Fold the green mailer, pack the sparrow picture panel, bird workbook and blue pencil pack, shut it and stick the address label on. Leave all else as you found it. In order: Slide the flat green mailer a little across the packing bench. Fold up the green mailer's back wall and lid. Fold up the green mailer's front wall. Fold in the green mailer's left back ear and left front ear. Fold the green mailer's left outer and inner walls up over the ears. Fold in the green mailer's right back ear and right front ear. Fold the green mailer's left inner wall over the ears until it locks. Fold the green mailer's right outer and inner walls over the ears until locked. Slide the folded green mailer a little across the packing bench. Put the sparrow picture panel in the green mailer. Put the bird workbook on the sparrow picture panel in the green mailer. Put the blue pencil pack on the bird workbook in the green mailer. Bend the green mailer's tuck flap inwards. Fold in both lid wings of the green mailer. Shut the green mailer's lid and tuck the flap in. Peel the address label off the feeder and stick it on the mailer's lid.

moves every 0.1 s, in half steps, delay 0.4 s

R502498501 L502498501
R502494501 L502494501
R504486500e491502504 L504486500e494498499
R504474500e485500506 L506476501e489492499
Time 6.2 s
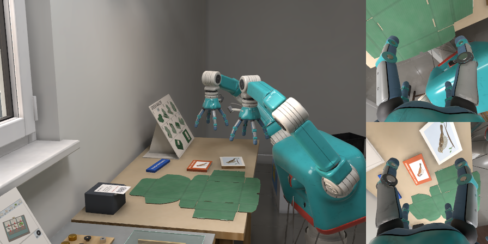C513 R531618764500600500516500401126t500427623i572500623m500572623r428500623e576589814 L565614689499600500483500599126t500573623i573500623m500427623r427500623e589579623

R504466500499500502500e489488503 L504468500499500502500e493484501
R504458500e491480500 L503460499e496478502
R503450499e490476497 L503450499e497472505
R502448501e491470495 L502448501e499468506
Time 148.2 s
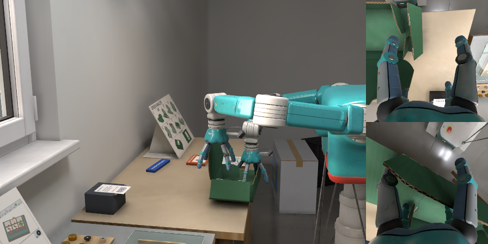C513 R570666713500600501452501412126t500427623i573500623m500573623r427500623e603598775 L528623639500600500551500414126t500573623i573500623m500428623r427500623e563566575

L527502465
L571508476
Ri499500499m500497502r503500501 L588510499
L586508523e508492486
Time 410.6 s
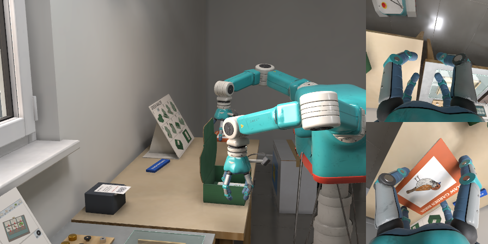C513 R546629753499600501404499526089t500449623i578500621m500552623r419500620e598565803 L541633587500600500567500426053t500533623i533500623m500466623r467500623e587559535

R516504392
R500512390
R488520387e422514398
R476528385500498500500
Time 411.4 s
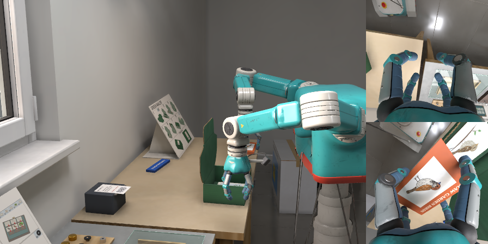C513 R562631706500600500403500526089t500449623i578500621m500552623r419500620e570567777 L541633587500600500567500426053t500533623i533500623m500466623r467500623e587558535

R488506477
hold
hold
R476516505
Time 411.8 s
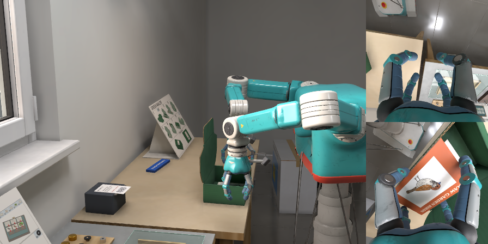C513 R550639680500600501403500525089t500449623i578500621m500552623r419500620e559574750 L541633587500600500567500426053t500533623i533500623m500466623r467500623e587558535

R456540509
R466558508
R487566502e499536493
R500564500e500534496
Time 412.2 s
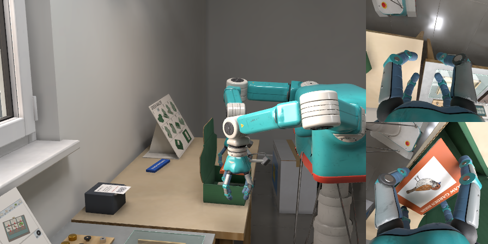C513 R548640677500600500403500525089t500449623i578500621m500552623r419500620e558575747 L541633587500600500567500426053t500533623i533500623m500466623r467500623e587558535

R502554501e501532498
R503538499e501526494
R501522498e502516497
R500508500e501508498
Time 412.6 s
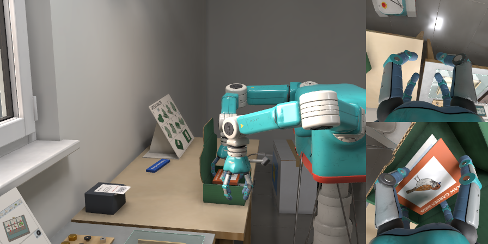C513 R542653678500600501403500525089t500449623i578500621m500552623r419500620e558582747 L541633587500600500567500426053t500533623i533500623m500466623r467500623e587558535

R502502501e500502500
hold
R502502501500500500500
Rt500514499m500481498r497500498
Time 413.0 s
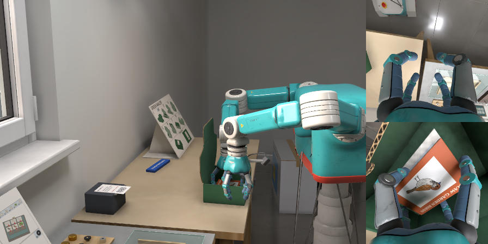C513 R542662678500600500403499525089t500449623i578500620m500552623r419500620e558588745 L541633587500600500567500426053t500533623i533500623m500466623r467500623e587558535

Rt500505500i499500500m500493500r499500499
R502500501t500499500i500500501m500501500r499500500
Rt500498500i500500501m500502500r499500500
Rt500497500i499500500m500503500
